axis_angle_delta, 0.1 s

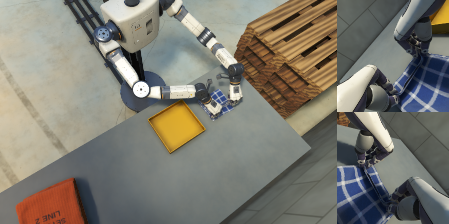R 707 45 837, 6 2 -100, 95 32 6, 0, tips 16 42 125, 22 54 127, 3 50 127, -13 47 122, -27 49 109. L 729 170 837, 5 -3 -100, -81 58 -6, 0, tips 14 -36 125, 17 -49 125, 4 -51 127, -13 -47 122, -27 -49 110. Base. Camera 878 -531 2006, -28 29 -91, 68 73 2

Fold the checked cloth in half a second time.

right position: 0.6 -0.3 -0.4; rotation: -0.58 0.79 -0.21 1.2; thumb: 0.2 2.2 -0.9; index: -0.2 -1.5 -0.6; middle: 0.1 -0.9 -0.4; ring: 0.0 0.0 0.0; little: 0.0 0.0 0.0
left position: 0.8 0.0 -0.3; rotation: 0.70 0.71 -0.03 1.1; thumb: 0.4 -2.5 -1.0; index: 0.2 1.3 -0.5; middle: 0.1 0.9 -0.5; ring: 0.0 0.0 0.0; little: 0.0 0.0 0.0
